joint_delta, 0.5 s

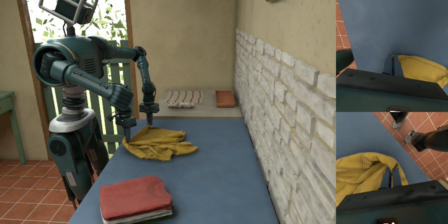R joints 68 11 -114 112 -122 74 -129, 253 5 853, 1 0 -100, -86 51 0, 5. L joints 75 59 -120 117 60 -57 -28, 319 257 841, -1 -1 -100, 99 -13 -1, 4. Torso joints 500. Base. Camera 688 -1304 1449, -15 93 -32, 99 15 -4

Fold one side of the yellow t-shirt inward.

R488494489500489500511498 L492505496505483501510502
